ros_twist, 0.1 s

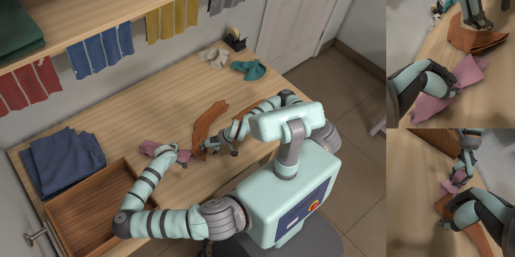R 390 7 841, 1 0 -100, 71 71 1, 26, tips 13 20 104, 18 59 105, 3 59 105. L 475 133 815, 1 -2 -100, -71 71 -2, 10, tips 12 -28 105, 18 -51 105, 4 -51 105. Base. Camera -114 496 2052, 44 -35 -83, -60 -80 2

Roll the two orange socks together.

right_twist: {linear: {x: 0.006, y: -0.066, z: 0.102}, angular: {x: -0.01, y: -0.01, z: -0.09}}
right_gripper: {position: 0.026}
right_thumb: {thumb_x: 0.000, thumb_y: 0.000, thumb_z: 0.000}
right_index: {index_x: 0.000, index_y: 0.000, index_z: 0.000}
right_middle: {middle_x: 0.000, middle_y: 0.000, middle_z: 0.000}
left_twist: {linear: {x: 0.000, y: 0.000, z: 0.000}, angular: {x: 0.00, y: 0.00, z: 0.00}}
left_gripper: {position: 0.011}
left_thumb: {thumb_x: 0.000, thumb_y: 0.000, thumb_z: 0.000}
left_index: {index_x: 0.000, index_y: 0.000, index_z: 0.000}
left_middle: {middle_x: 0.000, middle_y: 0.000, middle_z: 0.000}
cmd_vel: {linear: {x: 0.000, y: 0.000}, angular: {z: 0.00}}
